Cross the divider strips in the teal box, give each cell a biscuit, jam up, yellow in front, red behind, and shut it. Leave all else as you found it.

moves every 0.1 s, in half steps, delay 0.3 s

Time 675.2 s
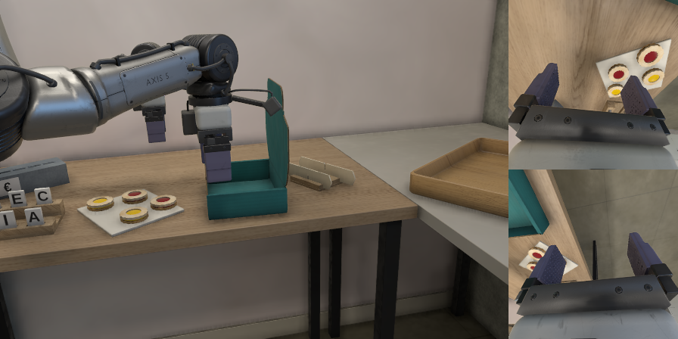C519 R482560422500600500519500402094e426519364 L439564505500600500519500402094e362545500

hold
R500496500 L500496500
R500486500e500486500 L500486500e500486500
R500472500e500470500 L500472500e500470500
R501458498e500458500 L502458501e500458500
R501450498e501454498 L500450500e502456501
R500446500e503454499 L500444500e505454493
R500450500e502454501 L500450500e503456499
R499454502e500456500 L500456500e501456503
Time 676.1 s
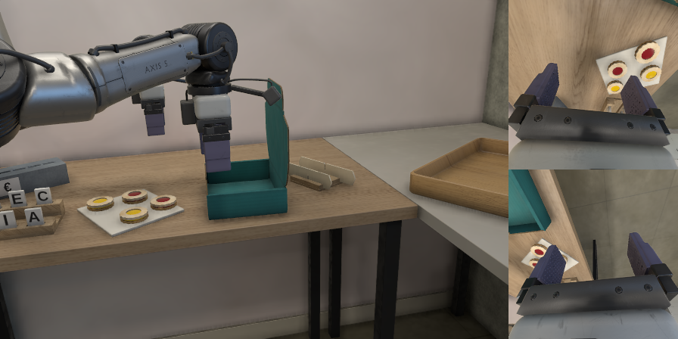C519 R482554422500600500519500402094e426514364 L439559505500600500519500402094e362541500

R499458502e500456500 L500458500e499456504
R500458500e499456502 L500458500e499456502
R501456498e500456500 L500454500e500454496
R500454500e500456500 L500454500e500454494
R500456500e500454500 L500456500e499456502
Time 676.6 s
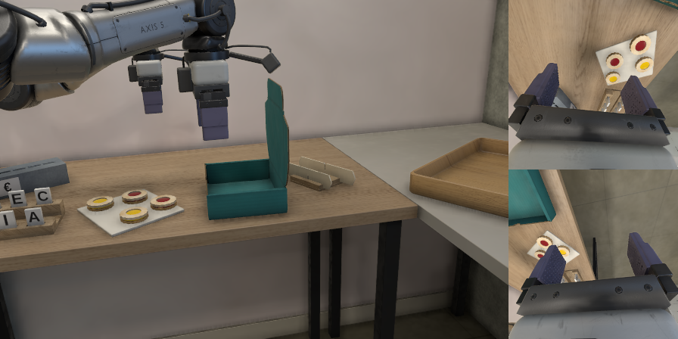C519 R482541422500600500519500402094e426500363 L439545505500600500519500402094e363527500

R500456500e500456500 L500458500e498456506
R500458500e500456500 L499458502e499456504
R500464500e499458502 L500464500e498456499
R500476500e497466501 L500476500e496464500
hold
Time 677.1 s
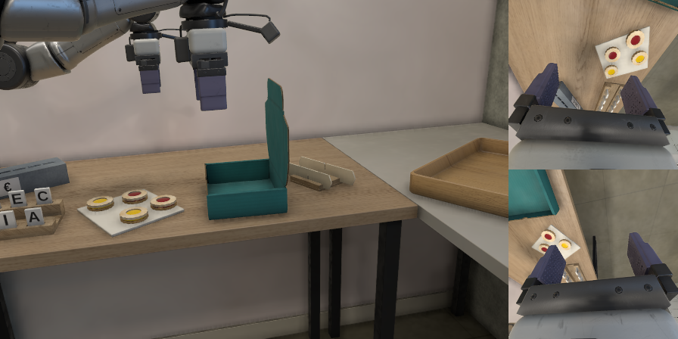C519 R482529422500600500519500402094e426489363 L439534505500600500519500402094e363515500

hold
hold
hold
hold
B501500500
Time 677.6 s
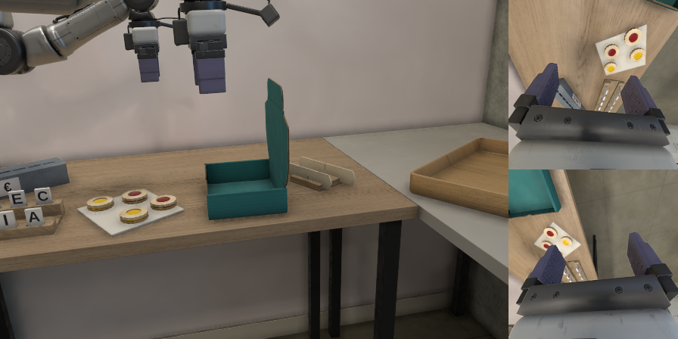C519 R482525422500600500519500402094e425485364 L439530505500600500519500402094e362511500

B505500502
B514500504
B525500507
B535500510
B544500512
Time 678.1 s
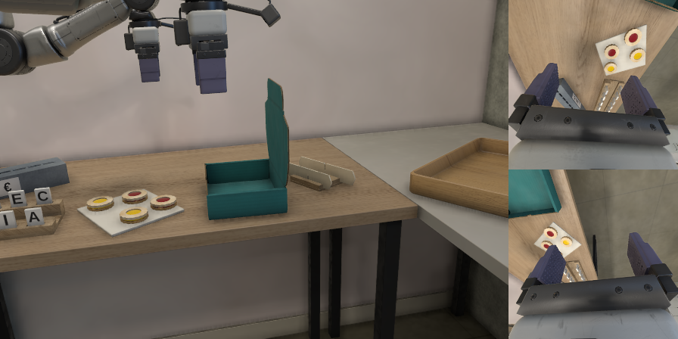C519 R483525423500600500520500402094e426485364 L440530506500600500520500402094e363511500

B552499514
B558498516
L503498499 B564498519
B568498520
B572496521
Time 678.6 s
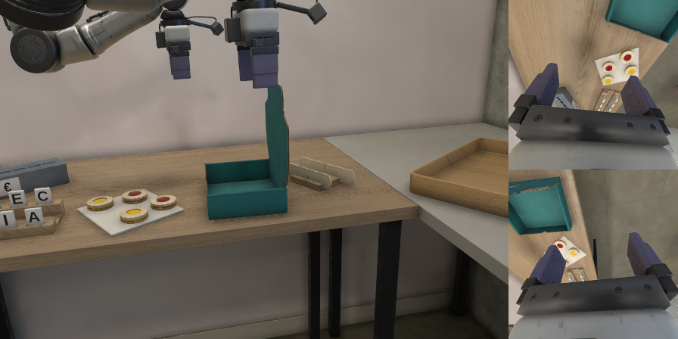C519 R504525433500600500523500403094e447485370 L458530514500600500523500403094e379511504

B573494521
B573493521
B571493520
B568492519
B564491518
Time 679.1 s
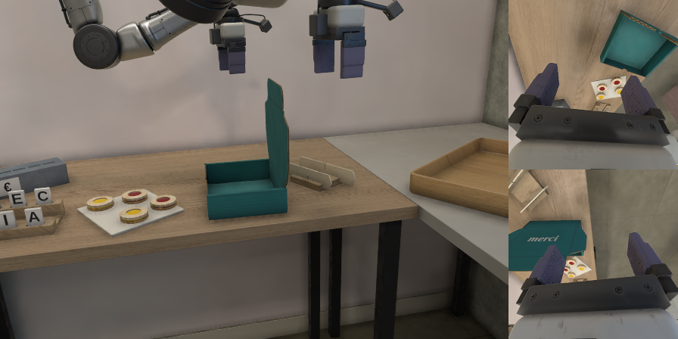C519 R545525451500600500531500405094e496485386 L492529528500600500531500405094e416511514

B558491517
B551492515
B543493513
B535494510
B526495507
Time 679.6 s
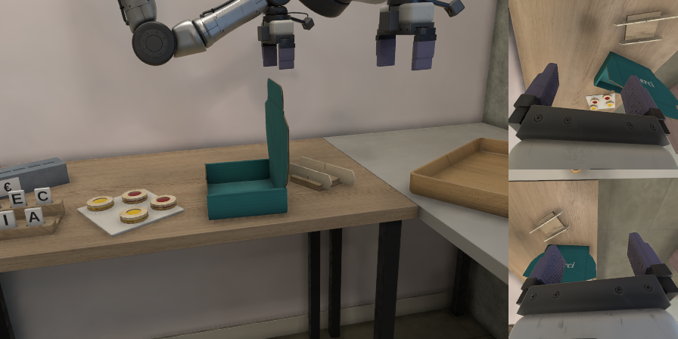C519 R576525467500600500537500407094e531485399 L519529540500600500537500407094e444511521

B516497504
hold
hold
hold
hold
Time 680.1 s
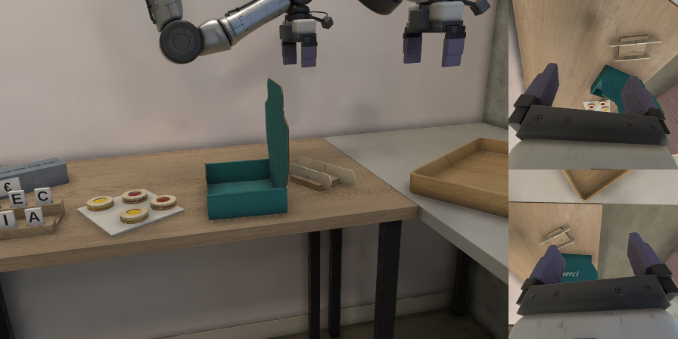C519 R588525473500600500539500408094e545485403 L529529545500600500539500408094e455511523

hold
hold
R497502501500498500460
R488514508500486500460
R477528517500472500460
R462544528500456500460
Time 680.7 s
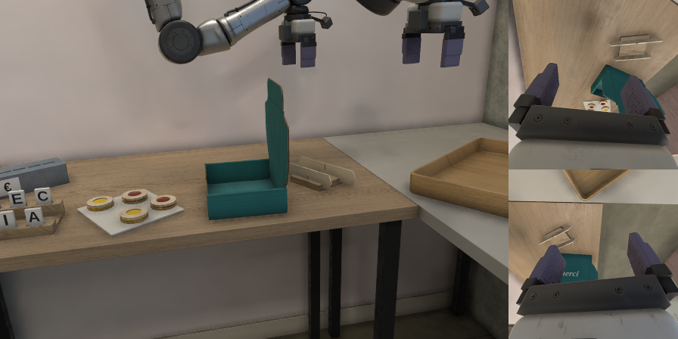C519 R587525472500600500539500408094e544485403 L528529545500600500539500408094e454511523

R454556536500444500460
R449562541500436500460
R446562542500434500463
R447562540500436500500
R449562541500436500500
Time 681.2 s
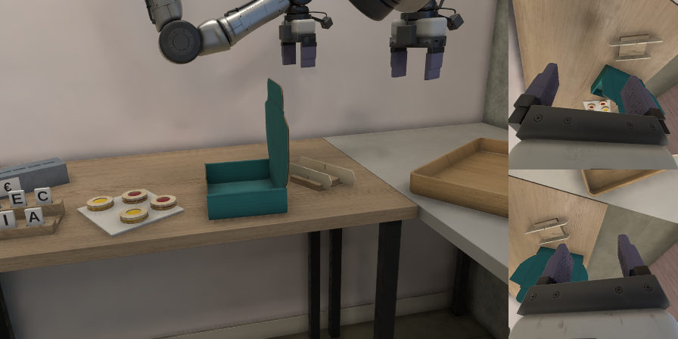C519 R579535479500600500568500427058e542488406 L528529545500600500539500408094e454511523

R449562541502436501500
R447562540502436501500
R447562540500436500500
R447562540500436500500
R449562541500436500500
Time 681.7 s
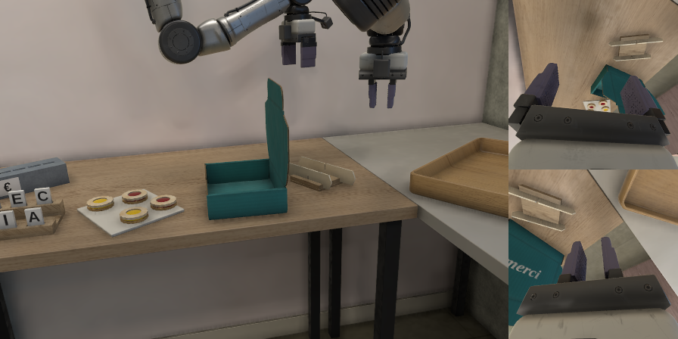C519 R566551489500600500597500476026e539491414 L528529545500600500539500408094e454511523

R449562541500436500500
R446562542500436500500
R449560539500438500500
R457550531502448501500
R470536523502462501500
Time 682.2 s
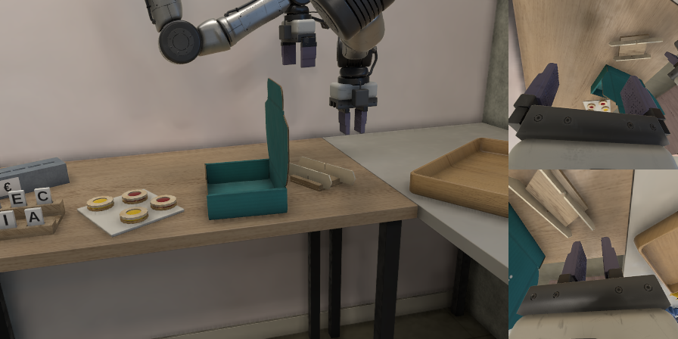C519 R552567499500600500595500532026e535494426 L528529545500600500539500408094e454511523

R484520513500478500500
hold
hold
hold
R496510505500500500490
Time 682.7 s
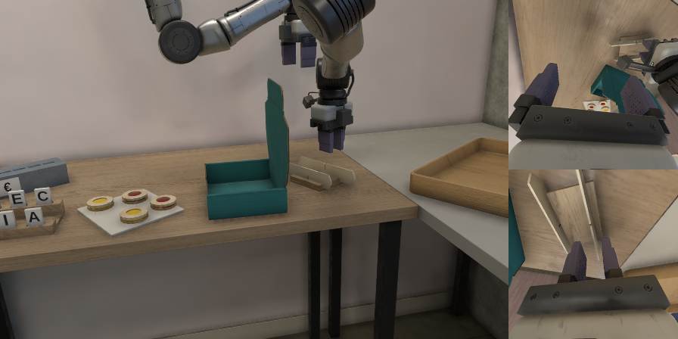C519 R544577505500600500578500563026e532495433 L528529545500600500539500408094e454511523

R490524509
R486536514
R489540513
R493538508
R497536503
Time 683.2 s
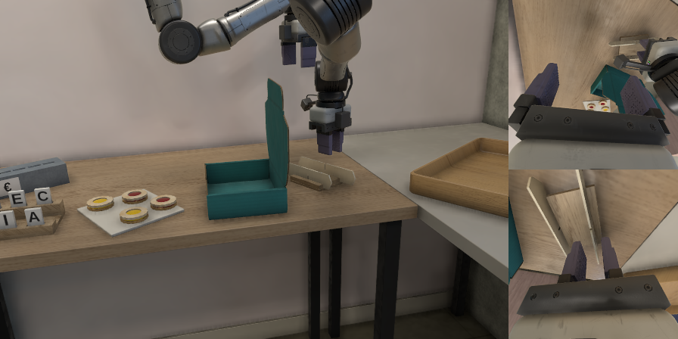C519 R543580507500600500578500563026e530496437 L528529545500600500539500408094e454511523

R498532499
R500526500
R500514500
hold
hold
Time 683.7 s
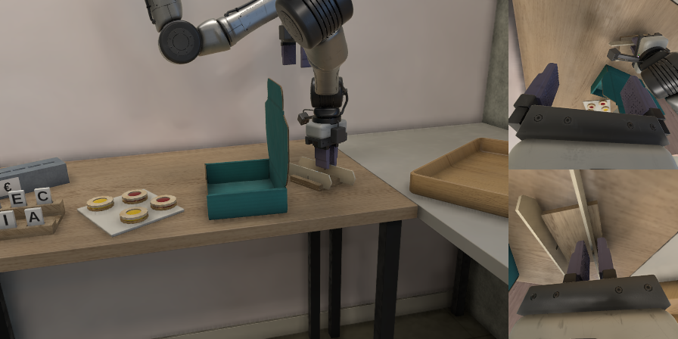C519 R542590508500600500578500563016e525497443 L528529545500600500539500408094e454511523

R501500498500500500484
hold
R500500500
hold
hold
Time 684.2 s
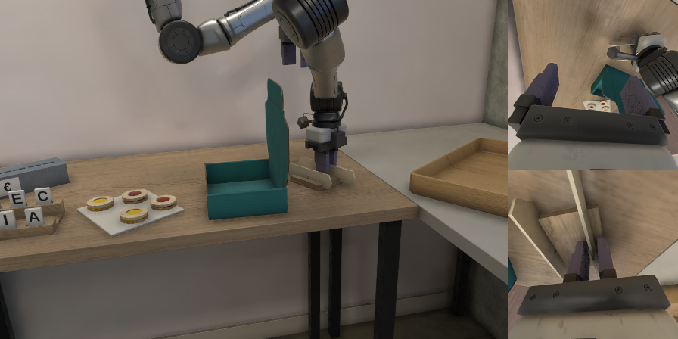C519 R542591508500600500578500563016e524497444 L528529545500600500539500408094e454511523

hold
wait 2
R500486500
R500466500
R503440499e534490459
R502426490e541486447
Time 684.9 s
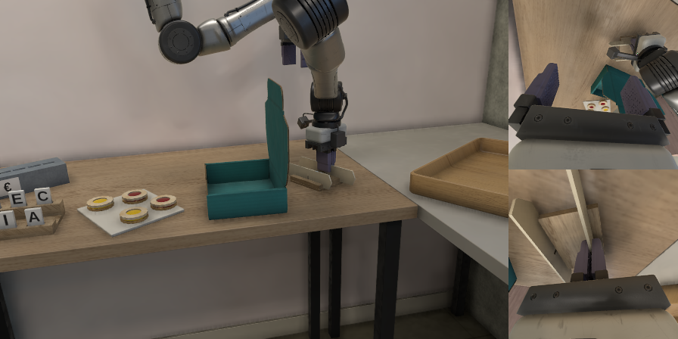C519 R542591508500600500578500563002e524497444 L528529545500600500539500408094e454511523

R496434458e540490421
R491456422
R488480393
R487494386
R487500384
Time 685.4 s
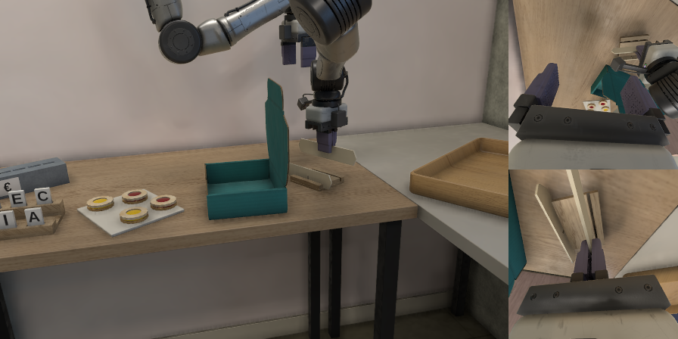C519 R542577505500600500578500563002e532495432 L528529545500600500539500408094e454511523

R487502384
R487502384
R487502386
R487502386
R487500384
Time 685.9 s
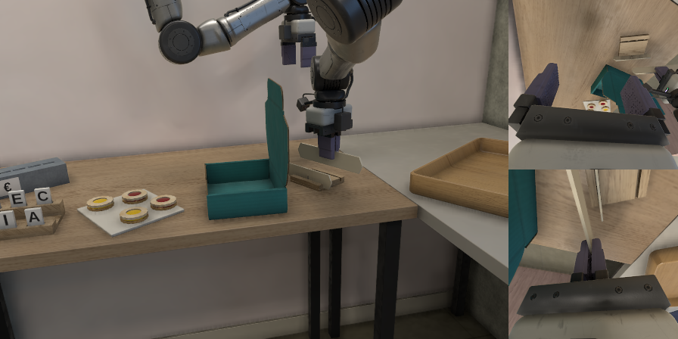C519 R538574474500600500578500563002e534492398 L528529545500600500539500408094e454511523

R489500385
R487500386
R479502390
R466502396
R440502416
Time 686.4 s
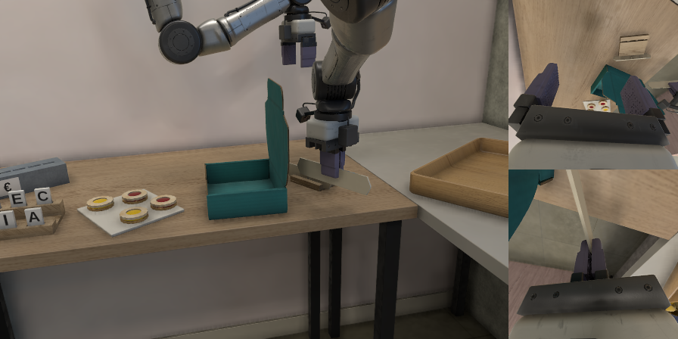C519 R535574445500600500578500563002e531484373 L528529545500600500539500408094e454511523

R413500442
R394500475500502500500
R392500505500504500500e463520495
R402502540500510500500
R417502569500518500500
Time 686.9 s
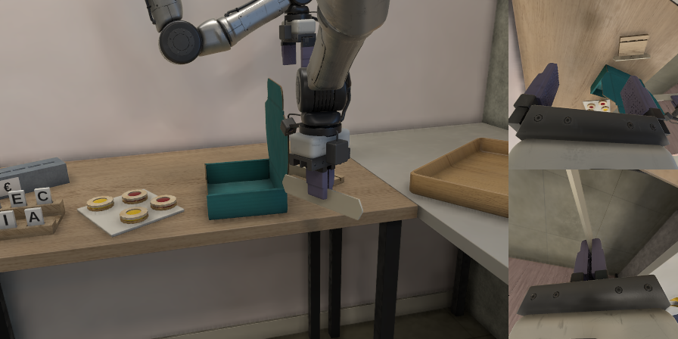C519 R521574424500600500578500563002e522478359 L528529545500600500539500408094e454511523

R440502593500524500500
R461502605500528500500
R476502611500528500500
R477502613500528500500
R477502613500530500500
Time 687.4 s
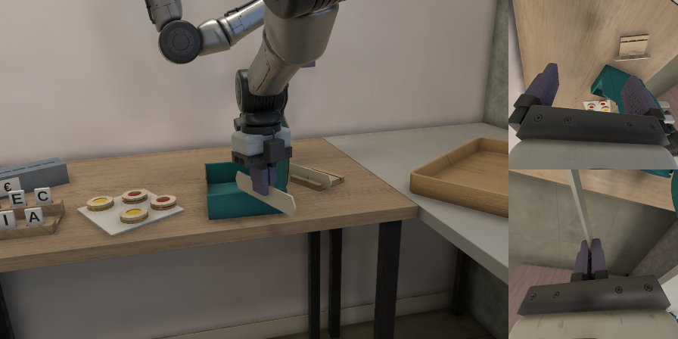C519 R500574438500600500586500552002e513492369 L528530545500600500539500408094e454511523

R477502613500530500500
R478500611500528500500
R478500605500526500500e472536592
R483500585500522500500e478524575
R491500559500516500500
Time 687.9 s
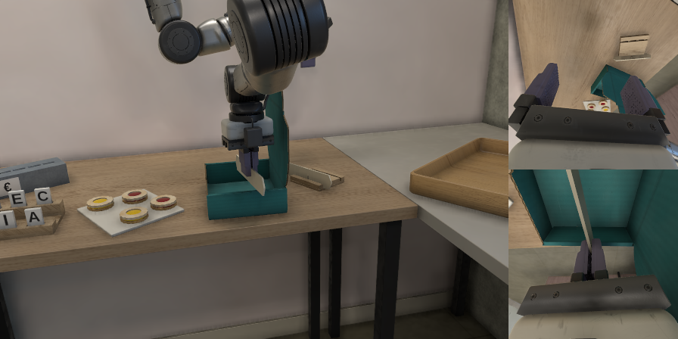C519 R494575467500600500596500528002e505506392 L528529545500600500539500408094e454511523

R496500528
hold
R498500499
hold
hold
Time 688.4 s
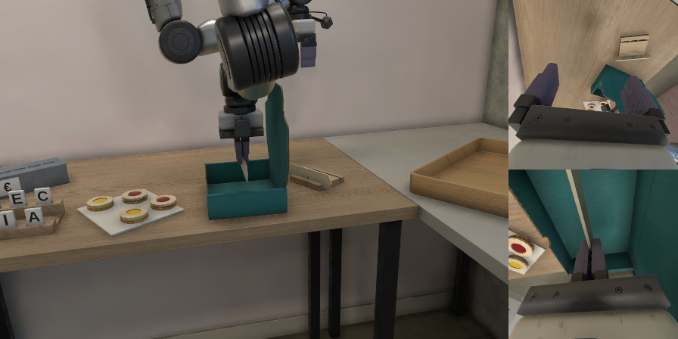C519 R490575483500600499599500514002e501510404 L528529545500600500539500408094e454511523

R500500500
R500508500
R500524500
R500542500
R501552498
R501554498
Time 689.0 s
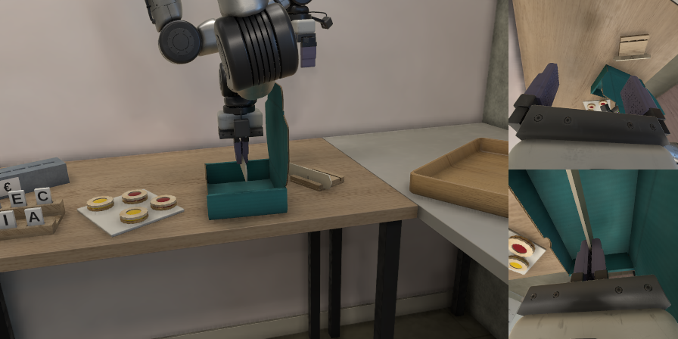C519 R490576483500600500599500514002e501510404 L528529545500600500539500408094e454511523

R500546500
R499536502
R500526500
R501516498501500498516
R501508498
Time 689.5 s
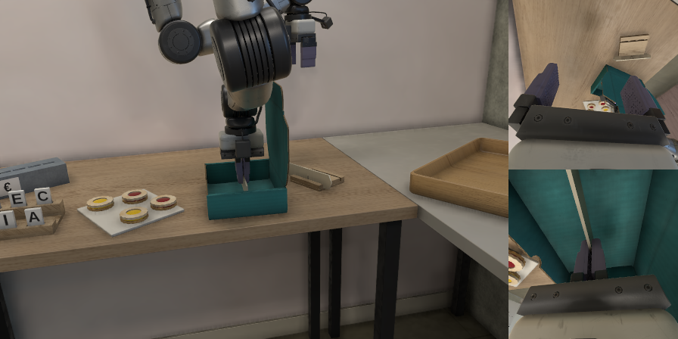C519 R490588483500600500599500514002e499511408 L528529545500600500539500408094e454511523

hold
hold
hold
hold
hold
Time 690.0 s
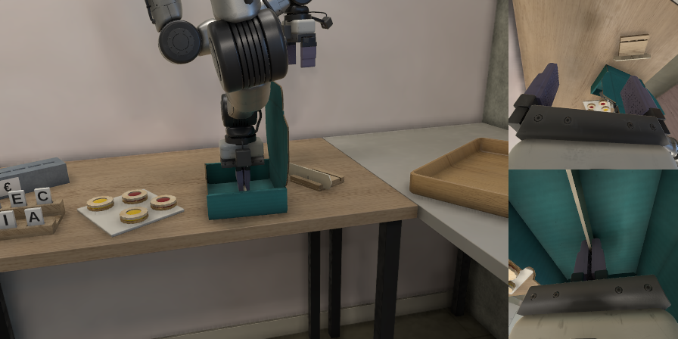C519 R490591483500600500599500514007e498511409 L528529545500600500539500408094e454511523

hold
hold
hold
hold
hold
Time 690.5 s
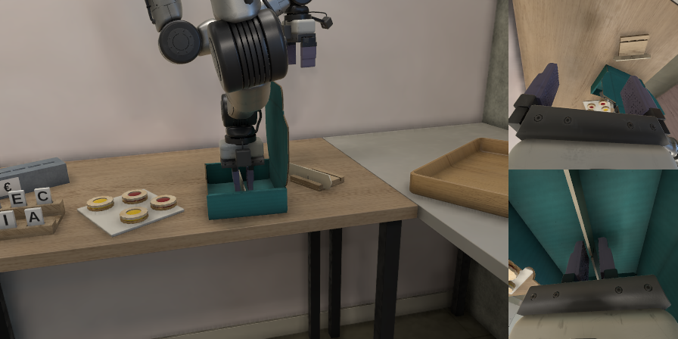C519 R490592482500600500599500514018e498511409 L528529545500600500539500408094e454511523

R499480502
R500458500
R501436492
R503432475500498500508
R503450441500492500500
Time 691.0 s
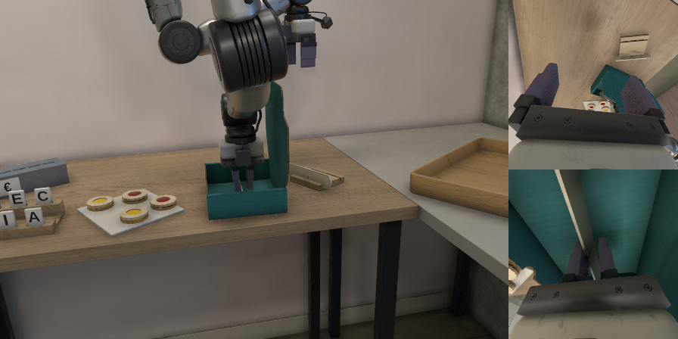C519 R490590483500600500599500514018e498511408 L528529545500600500539500408094e454511523

R507478407499486502500e528474412
R508496386499482502500e530464402
R509500384500482500500
R506500387500482500500
R510500388500480500500
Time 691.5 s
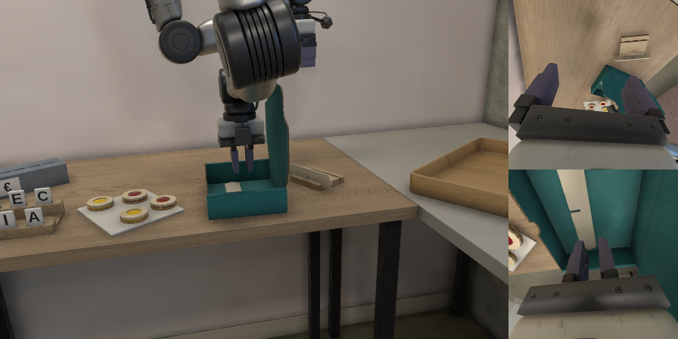C519 R491577472500600500598500519018e503507395 L528529545500600500539500408094e454511523

R527500393500478500500
R544500403500478500500
R573500431500476500500
R596498461500474500500
R611500488500474500500
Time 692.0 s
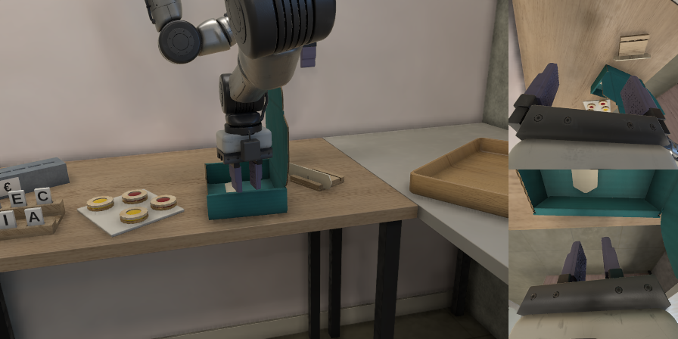C519 R495577444500600500593500536026e509495371 L528530545500600500539500408094e454511523

R612500503500476500500
R605500526498480499500
R593500549498482499500
R566500580500488500500
R542500599500492500500e534526581
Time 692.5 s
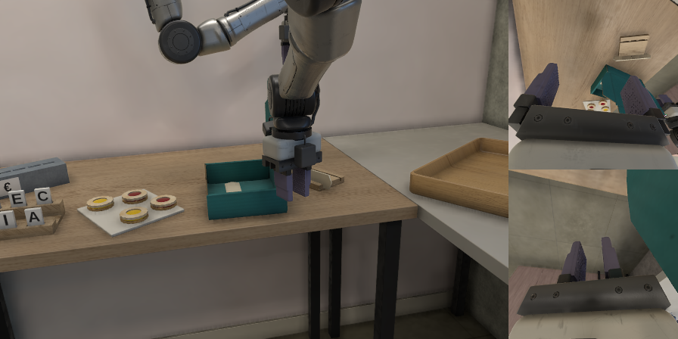C519 R518577434500600501583500555026e522485366 L528529545500600500539500408094e454511523

R521500610
R516500613
R509498612
R509498612
R510500610
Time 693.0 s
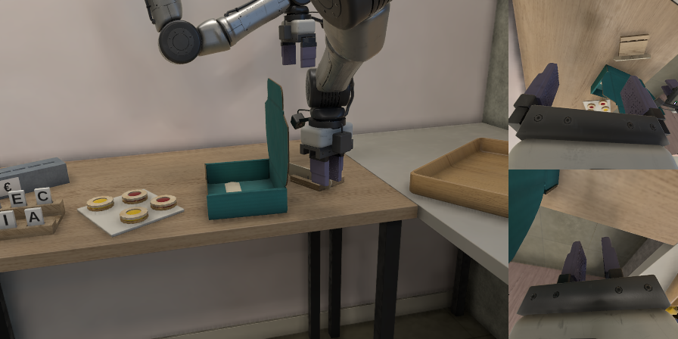C519 R534577457500600500577500563026e531491389 L528529545500600500539500408094e454511523

R510500604
R507500584
R506498560
R502500529
R501500509
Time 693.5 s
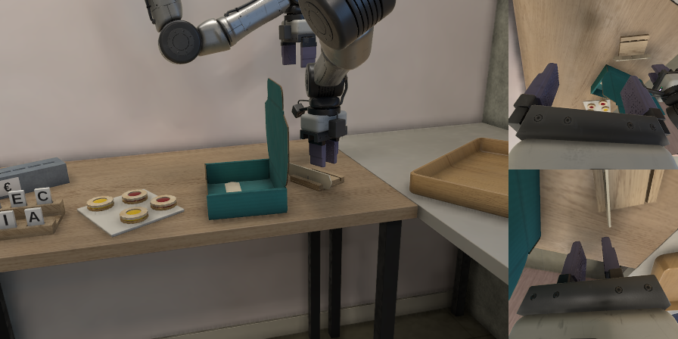C519 R536577482500600500577500563026e532496409 L528529545500600500539500408094e454511523

hold
hold
R498492482502502501500 L483504489500510500462
R496482460502504501500 L462510475500520500500
R490470428502506501500 L433518456500534500500
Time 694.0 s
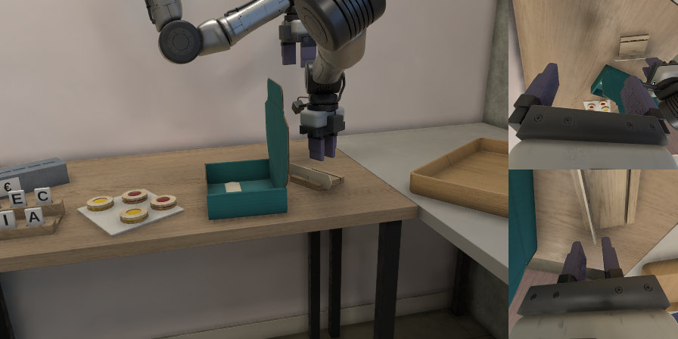C519 R537577490500600500578500563026e532497416 L528529545500600500539500408094e454511523

R487462410501506503500 L416524445500544500500
R488458400501506503500 L403526440500550500500
R488456395503508503500 L402526438499552502500
R488454395504508501500 L403526440499554502500
R488454395504508501500 L403528438499554502500
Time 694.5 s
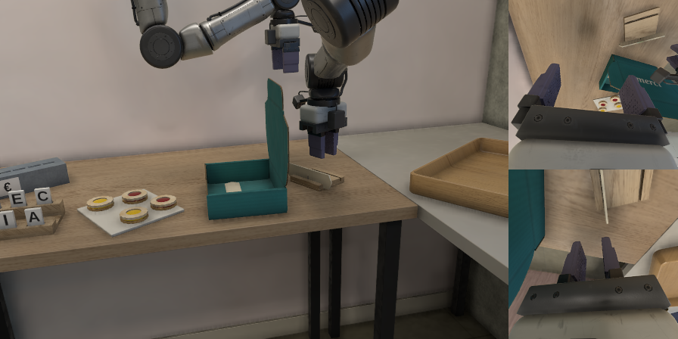C519 R535572478499600501580500560026e533494402 L517532537500600501519500402084e441513523

R483454398503510503500e493442397 L404530437500554500500
R476454399505514504500 L410536432500556500500
R459452408509524505500 L431552427498560499500e430480521
R442452421513534505500 L452566422497564501500
R425452438515542506500 L478578421499564502500
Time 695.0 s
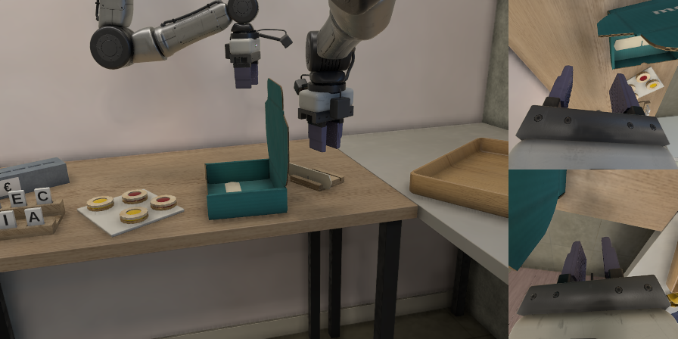C519 R532560452498600504584499554026e532483374 L492539521500600501471501404056e412511526

R417454452517546506500 L498586425500564500500
R430464470515540506500 L513590426500562500500
R449476481513528505500 L515590425498562499500
R475488493507514503500 L517588425498560499500
R491496497 L515584431500558500500
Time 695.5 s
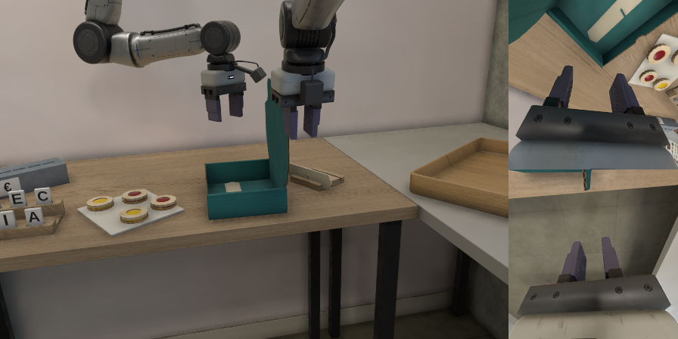C519 R515546432497598518597499523026e520467348 L482559500500600500421500438056e408510531

L513566443500546500500
L510546461498532499500
L505524481498516499500
L502508494
hold
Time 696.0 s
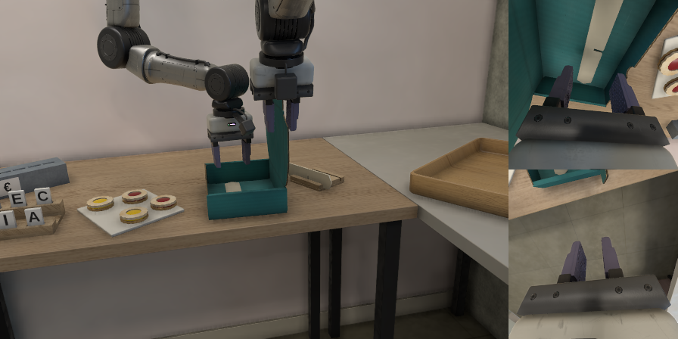C519 R510544430497597522599500514026e518465346 L485579483500600501402500481056e421513528

L500498500500500500500
L501502498
L502516494
L504530489
L504542484
L503548482500500500497
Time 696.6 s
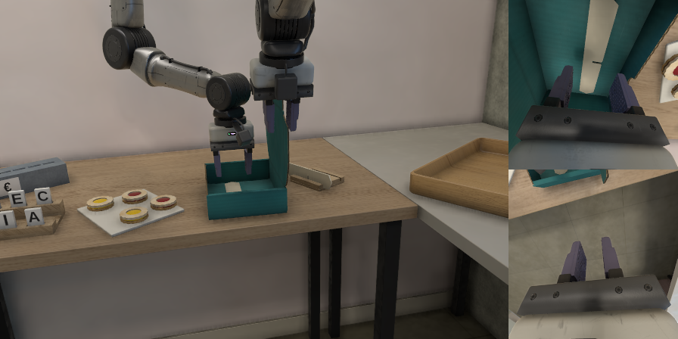C519 R510544430497597522599500514026e518465346 L485582481500600500401500486056e423513527

L500548487
L501540492
L501530498
L500520500500500500497
L500510500
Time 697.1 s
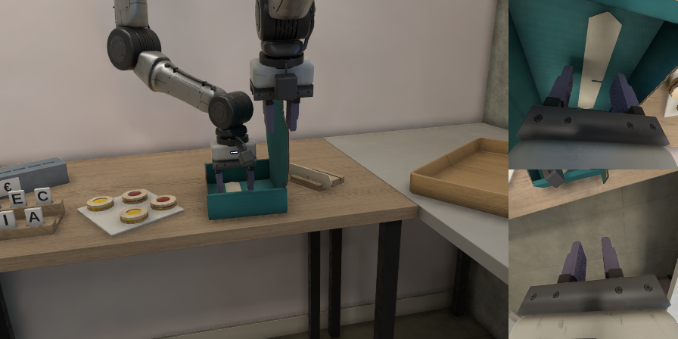C519 R510544430497597522599500514026e518465346 L486593477500600500401500486055e428513523

hold
L500502500500500500497
hold
L497502501500500500497
hold
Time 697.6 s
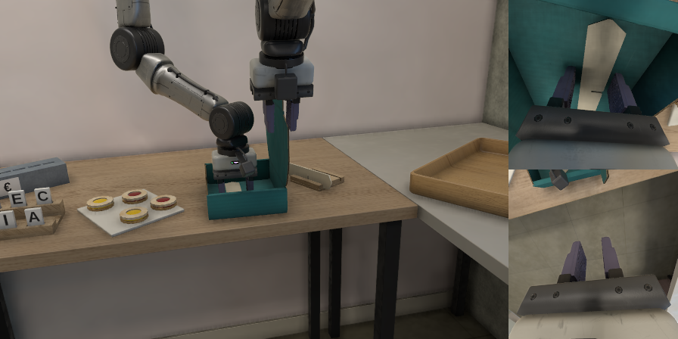C519 R510544430497597522599500514026e518465346 L486596477500600500401500486047e429513522

L499502502500500500497
hold
L500502500500500500497
hold
L500502500500500500497
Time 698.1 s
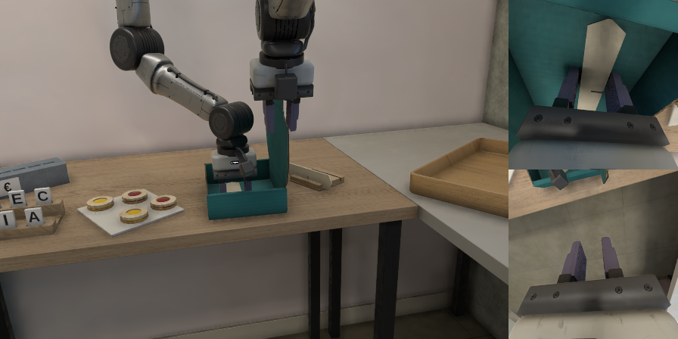C519 R510544430497597522599500514026e518465346 L486596477500600500401500486041e429513522

hold
L500502500500500500497
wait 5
R484502513504512508500 L500488500
R468506529505526515500 L500472500
R450508548508540524500 L497448501
